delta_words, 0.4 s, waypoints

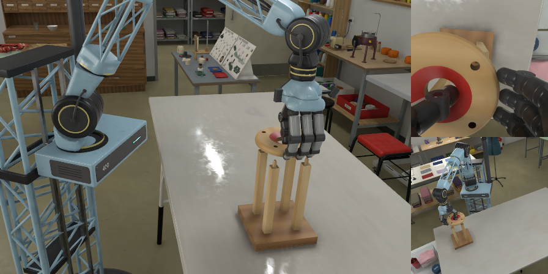R 236 438 881, 0 100 -2, 22 -2 -98, 52, tips 0 -39 175, 30 30 178, 0 36 178, -30 30 178. Camera 1683, 1 43 90, 100 -3 0

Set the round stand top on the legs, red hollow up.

R down 13 near 9 tipaway 0 close 15t500522494i500488497m500489498r500487497
